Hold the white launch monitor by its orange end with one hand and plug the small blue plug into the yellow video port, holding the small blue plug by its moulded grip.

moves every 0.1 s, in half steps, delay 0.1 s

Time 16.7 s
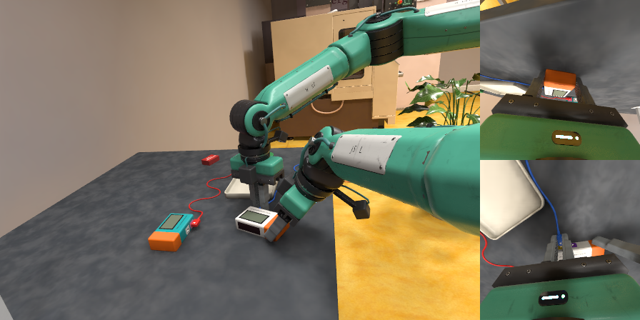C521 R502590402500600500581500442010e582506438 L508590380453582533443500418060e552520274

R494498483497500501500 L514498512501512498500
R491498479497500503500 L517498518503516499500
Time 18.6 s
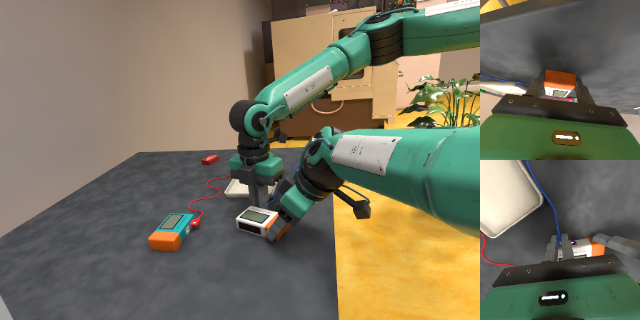C521 R501590401500600500581500442014e582506438 L508590380454582534442501419064e552521274

hold
hold
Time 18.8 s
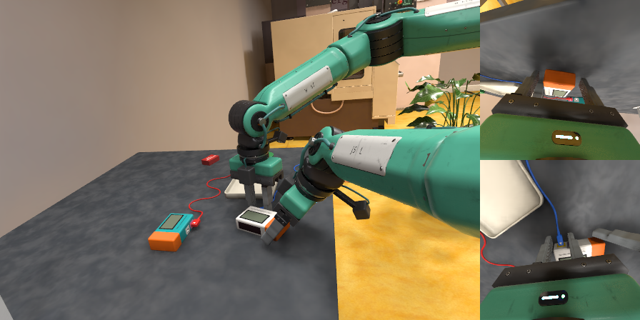C521 R501590401500600500581500442032e582506437 L508590380453582533442500418084e552521274

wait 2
R503494497 L503494497
R503484499 L506480496e497484497
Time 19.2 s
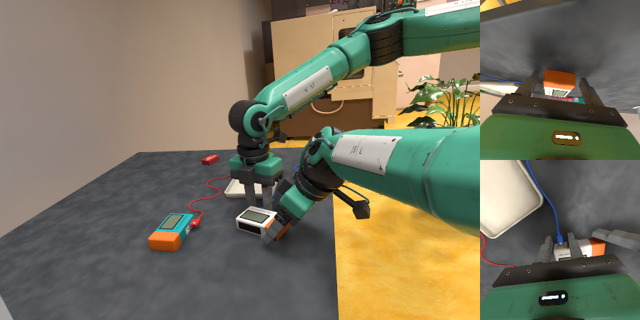C521 R501590401500600500581500442032e582506438 L508590380453582533442500418084e552521274

R504470501 L509460489
R507452505 L514436471
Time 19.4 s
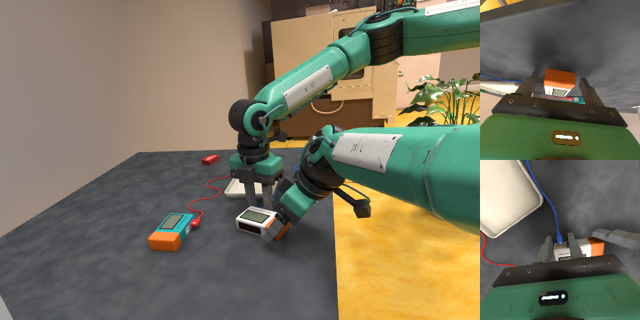C521 R501588401500600500581500442032e582504438 L509587380453582533442500418084e551518273

R509444506500496500511 L518420449
R511450500505476498500 L517432421e491458421
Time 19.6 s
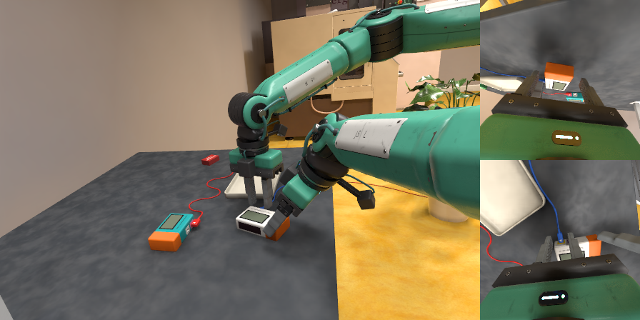C521 R502583402500600500581500442034e583501440 L510580376453582533442500418084e550513266

R513464490510454496511 L513452399e497466402
R516474472515430495500 L508466389e503476396
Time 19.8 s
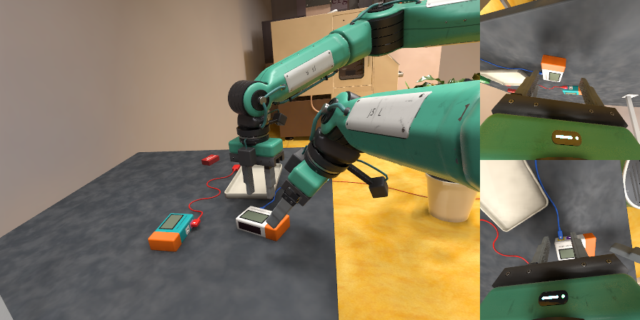C521 R503578402501600502588500452052e583499440 L512573367453582533442500418084e549509256

R524484458519414495510 L509470387e510480394
R528488451520408497500 L508470389e517476395
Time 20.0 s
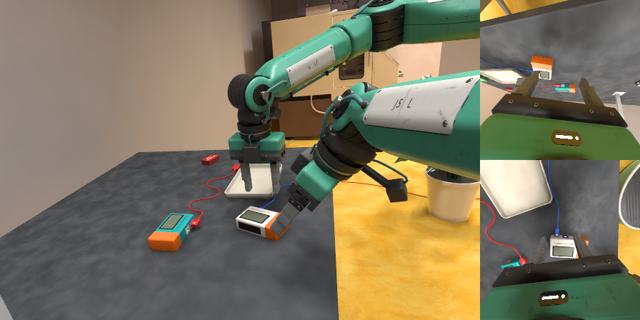C521 R505576399501600508598501478063e582497438 L513570356453582533442500418084e551507244

R527490448521408502511 L510470390
R525492450521408506500e492474484 L509474402
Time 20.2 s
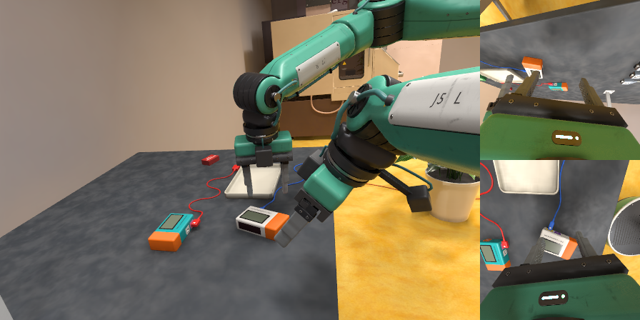C521 R508575394498599516599500513073e581494437 L514567344453582534442500418084e553504232

R523494449520410508509 L508480417
R518496455516420509500 L506484438
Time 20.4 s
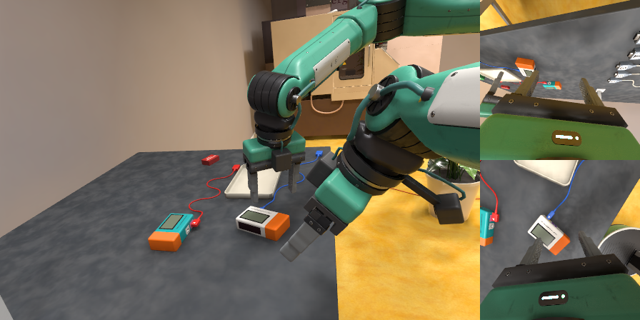C521 R510575388488597521589501546083e581491436 L515564334453582534442500418084e556503224

R516500461511434509500 L505486457
R509504471508452507500 L502492479
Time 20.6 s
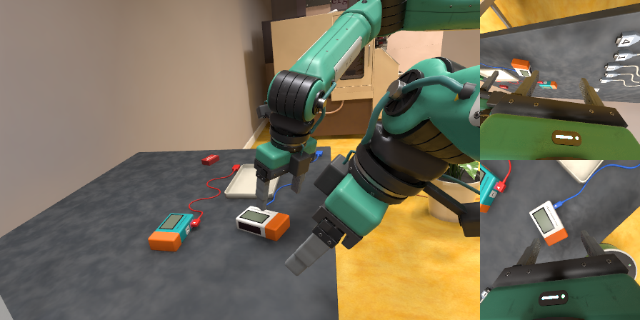C521 R512575383479595522572500569084e581490436 L515563328453582534442500418084e558502219

R506506481504470506500
R504506489501486503500 L503500499
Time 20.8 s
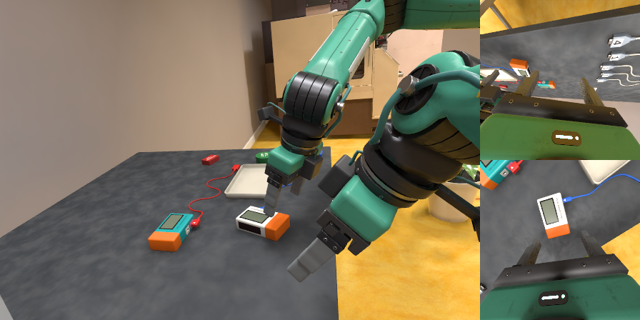C521 R513575380473594521560500580084e581490436 L515562326453582534442500418084e559502218

R504504495
hold
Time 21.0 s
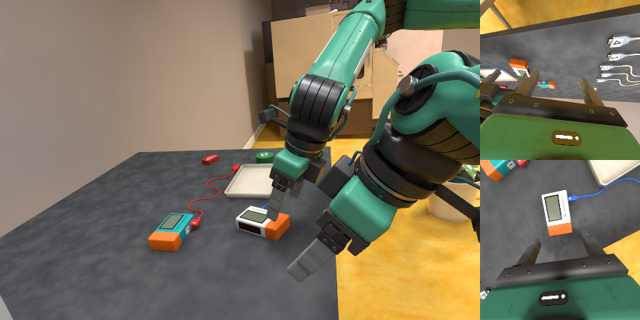C521 R513576379472594520557500582084e581490436 L515562326453582533442500418084e559502218

L502498501
hold
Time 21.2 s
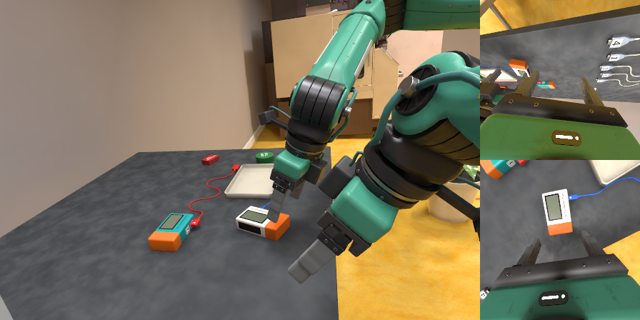C521 R513576379472594520558500582084e581490436 L515562326453582533442500418084e559502218

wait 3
L502498501
R502498501
hold
L502498501
R502498501
hold
R499508502
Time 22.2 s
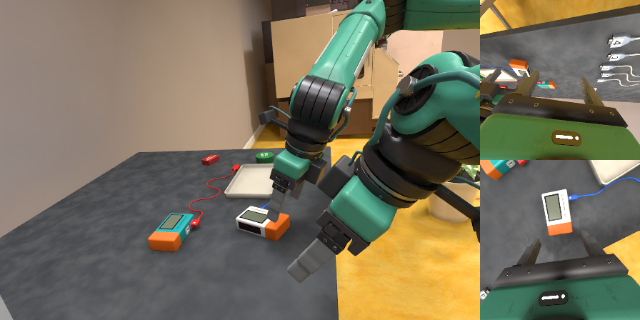C521 R513576380472594520558500582084e581490436 L515562326453582533442500418084e558502218

R496524505
R493540506
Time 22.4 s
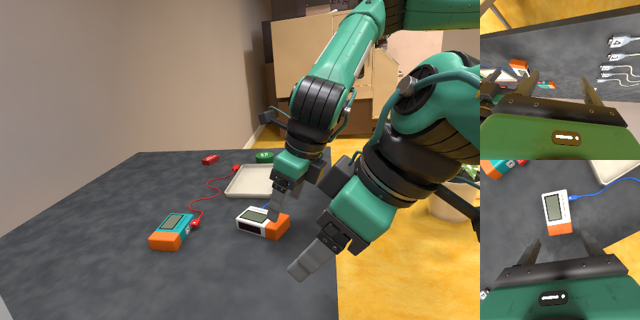C521 R513578380472594520558500582084e581491436 L515562326453582533442500418084e558502218

R490548509e490526487
R488546508
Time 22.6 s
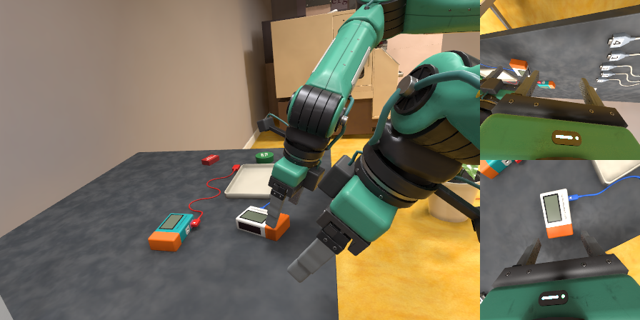C521 R512583381472594520558500582084e580494435 L515562326453582533442500418084e558502218

R491536507
R495524507
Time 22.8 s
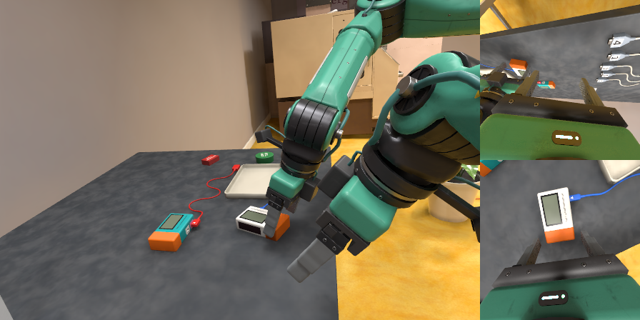C521 R510588382472594520558500582084e580497434 L515562326453582533442500418084e558502218

R499510504
R502504501
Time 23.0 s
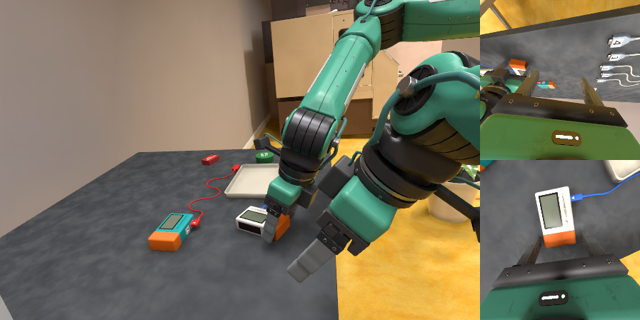C521 R509590382472594520558500582084e579498434 L515562326453582533442500418084e558502218

hold
L502498501
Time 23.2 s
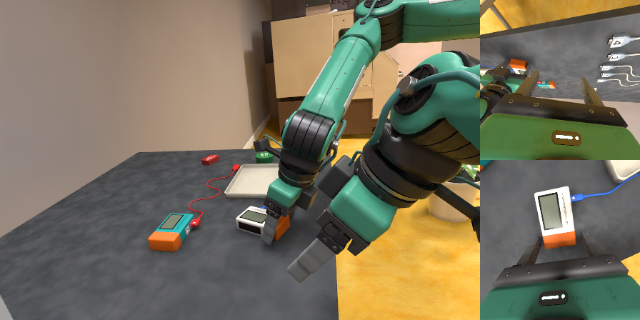C521 R509590382472594520558500582084e579498434 L515562326453582533442500418084e558502218

R500498500
hold
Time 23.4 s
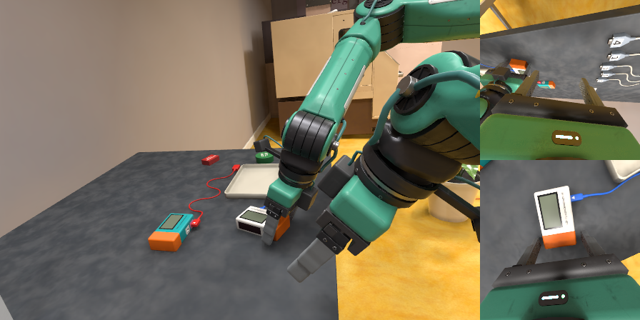C521 R509590382472594520558500582084e579498434 L515562326453582533442500418084e558502218

hold
R503498499500502500460
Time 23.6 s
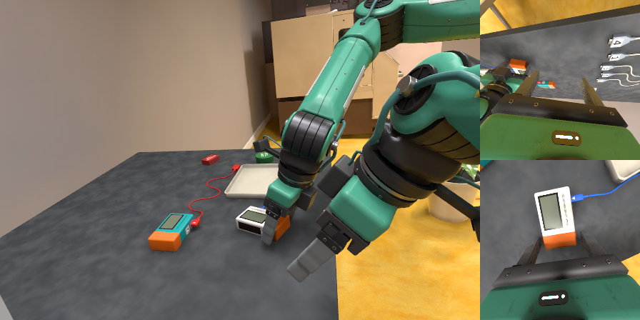C521 R509591382472594520558500582084e579498434 L515562326453582533442500418084e558502218

R503498499500502500460
R502498501500500500460
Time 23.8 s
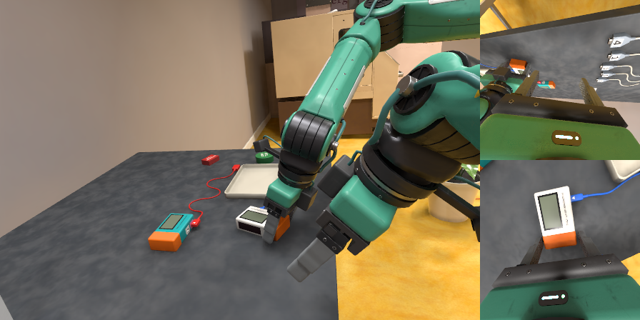C521 R509591382472594520558500581060e579498433 L515562326453582533442500418084e558502218

R502498501500500500490
R502498501500500500490
R502498501500500500490
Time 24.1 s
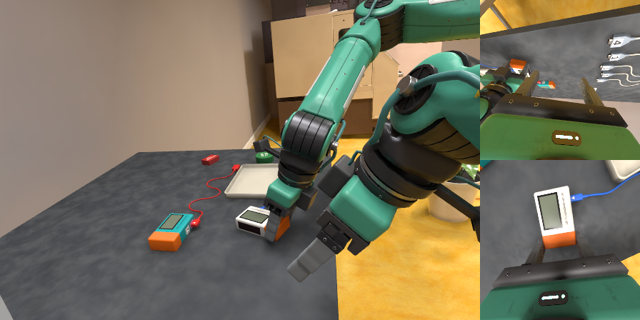C521 R509591382472594520558500581060e579498433 L515562326453582533442500418084e558502218

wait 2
R502490501
R502476501
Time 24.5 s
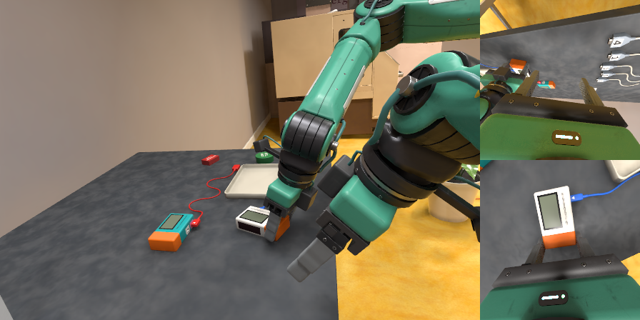C521 R509590382472594520558500581060e579498434 L515562326453582533442500418084e558502218

R500454504499494502500
R501430509500486500500
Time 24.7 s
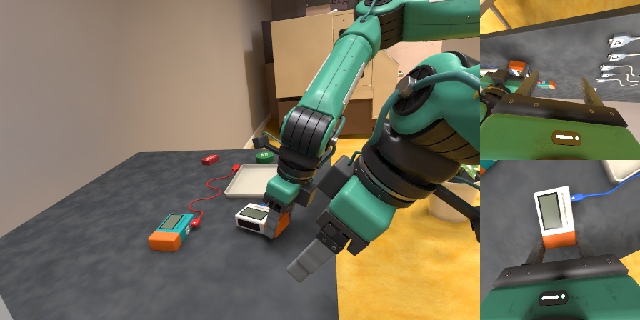C521 R509586383472594519557500582060e580495435 L515562326453582533442500418084e558502218

R500414517500464500500
R502410527500436500500e543454554
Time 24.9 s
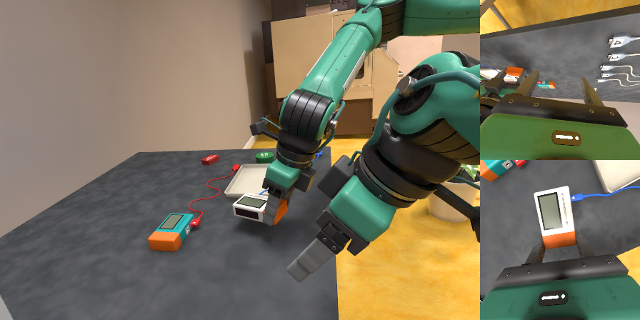C521 R509577384470594516547500588060e583491439 L515562326453582533442500418084e558502218

R495434543500418500500
R482468555500412500500
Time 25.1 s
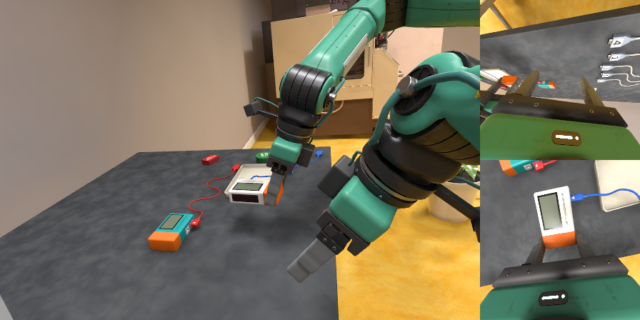C521 R509569388467594506518500598060e589487446 L516562326453582533442500418084e558502218

R475508557500412500500
R478544545501414503500
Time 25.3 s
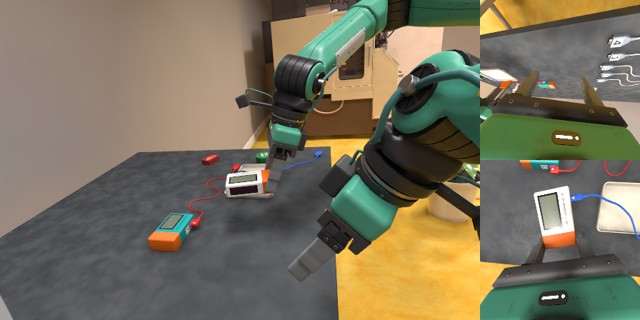C521 R506570394467594494486501599060e593490452 L515562326453582533442500418084e558502218

R484568534501420503500
R488576525499434502500
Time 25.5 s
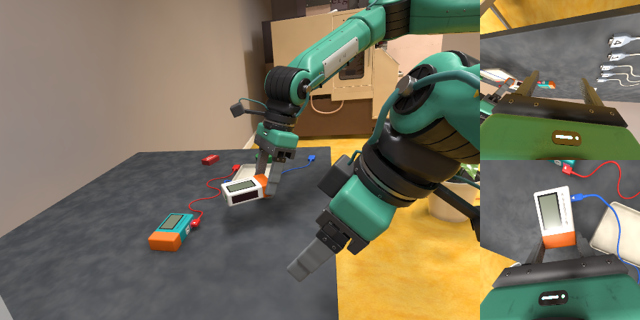C521 R503577398470594485457501590060e594497454 L515562326453582533442500418084e558502218

R491574518499452502500
R494556509501474503500e486538486
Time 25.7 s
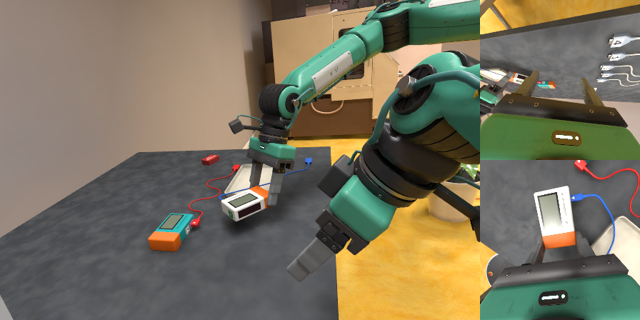C521 R502586401473594479441501581060e594503454 L515562327453582533442500418084e558502218

R499534502
R503512499
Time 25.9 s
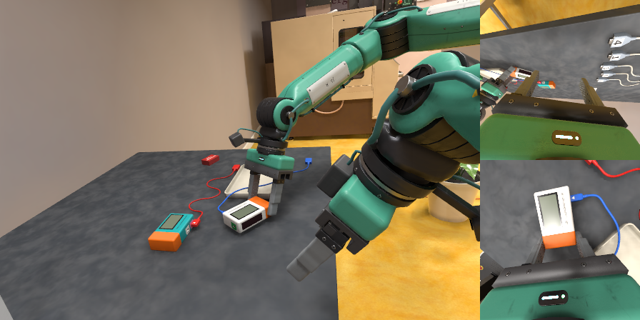C521 R501590401473594478438500578060e593505453 L515562327453582533442500418084e558502218

R503502499500500500500
R503500499
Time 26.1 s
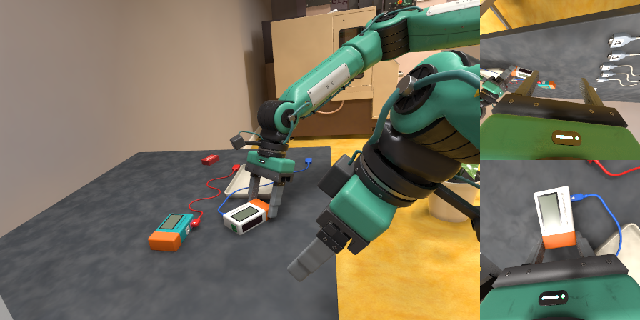C521 R502590401473594478438500578060e593505453 L516562326453582533442500418084e558502218

hold
R503498499
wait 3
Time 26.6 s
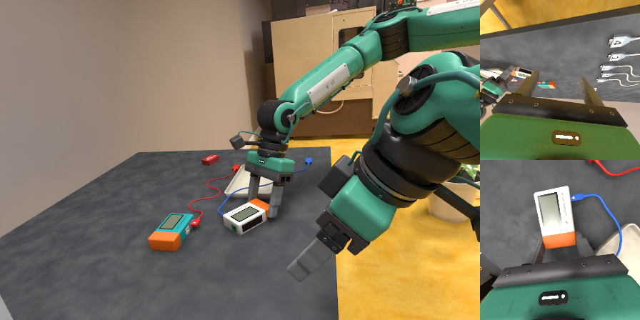C521 R502590401473594478438500578060e593505453 L515562326453582533442500418084e558502218

R503496499
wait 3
R501498498500500500524
hold
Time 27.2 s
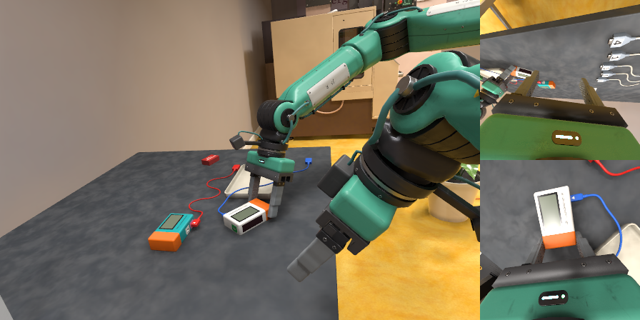C521 R502590401473594478438500578061e593505453 L515562326453582533442500418084e558502218

hold
hold
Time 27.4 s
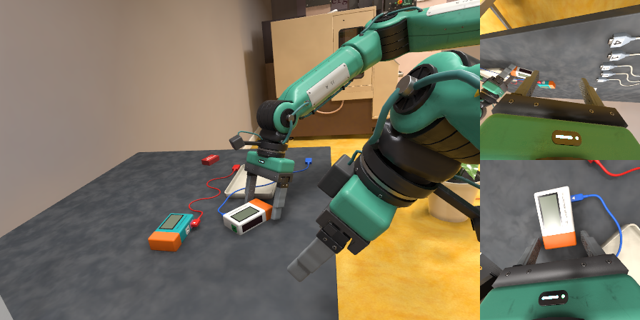C521 R502590401473594478438500578084e593505452 L515562326453582533442500418084e558502218

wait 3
R506488502
R509476506
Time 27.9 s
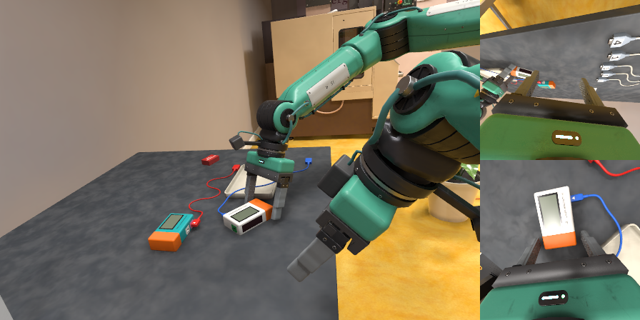C521 R502590401474594478438500578084e593505453 L515562326453582533442500418084e558502218

R515454510
R520436515
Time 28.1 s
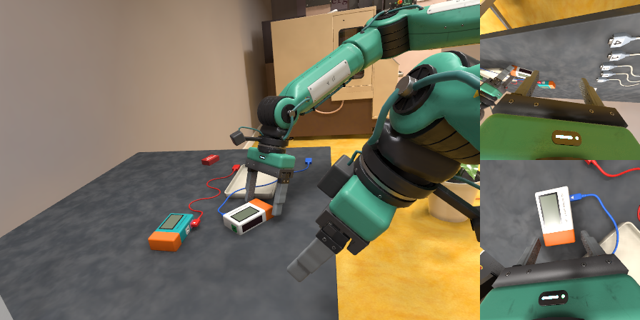C521 R503586402473594478438500578084e595503455 L515562326453582533442500418084e558502218

R523422518
R524422516 L503498499
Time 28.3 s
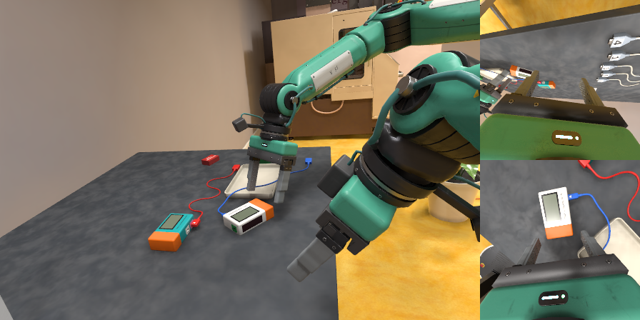C521 R505578404473594478438500578084e598499458 L515562326453582533442500418084e558502218

R521434513
R513454510
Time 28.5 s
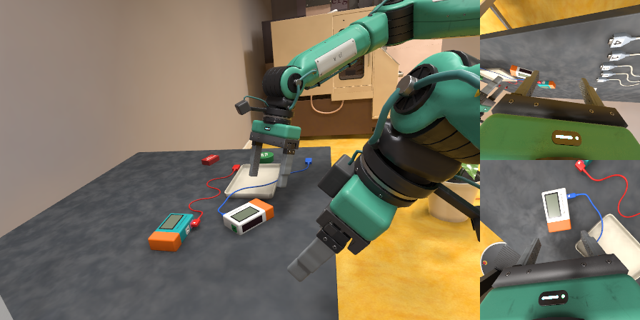C521 R508570406473594478438500578084e601496460 L516562326453582533442500418084e558502218

R507474503
R504490501
